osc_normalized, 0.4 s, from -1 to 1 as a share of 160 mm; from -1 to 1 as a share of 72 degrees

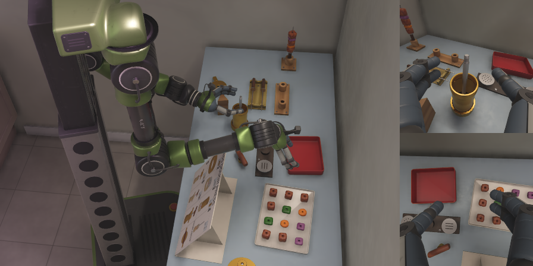R 552 -180 944, 49 -8 -87, -17 -99 0, 74, tips 0 -46 145, 12 45 147, -12 45 146. L 434 134 909, 97 5 -25, 4 -100 -3, 83, tips 0 51 146, 12 -49 146, -12 -49 147. Base. Camera 89 -1247 2409, 9 64 -76, 98 -18 -3

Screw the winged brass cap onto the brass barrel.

[-0.003, 0.001, 0.003, 0.000, 0.000, 0.000, -0.18, 0.000, 0.000, 0.000, 0.000, 0.000, 0.000, 0.000, 0.000, 0.000, -0.224, 0.271, -0.019, -0.037, 0.116, 0.148, -0.31, 0.000, 0.000, 0.000, 0.000, 0.000, 0.000, 0.000, 0.000, 0.000, 0.000, 0.000, 0.000]
